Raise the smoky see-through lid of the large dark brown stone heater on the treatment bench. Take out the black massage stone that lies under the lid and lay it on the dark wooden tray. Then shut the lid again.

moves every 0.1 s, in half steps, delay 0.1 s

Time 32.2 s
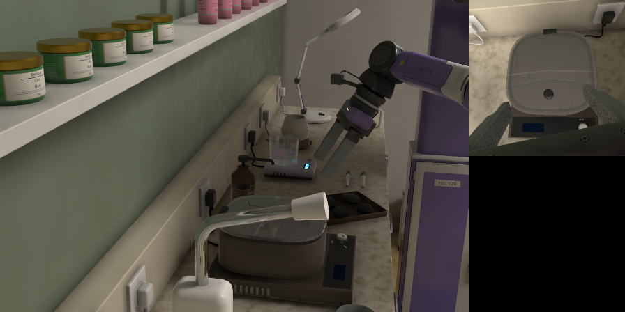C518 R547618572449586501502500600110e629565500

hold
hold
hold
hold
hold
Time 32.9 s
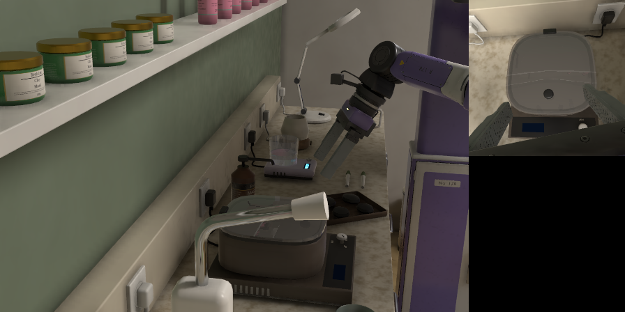C518 R547618572449586501502500600110e629565500

done
